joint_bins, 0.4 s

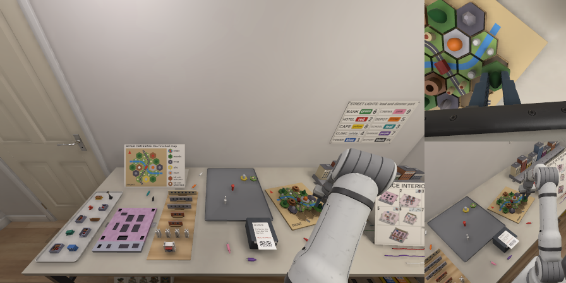R joints 44 47 86 1 41 -8, 516 -441 77, 8 -6 -100, -61 -79 -1, 18. Torso joints 493. Base. Camera 14 150 770, 87 0 -50, 0 -100 0

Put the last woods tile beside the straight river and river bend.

128 133 128 128 124 128 1 128 128 128 128
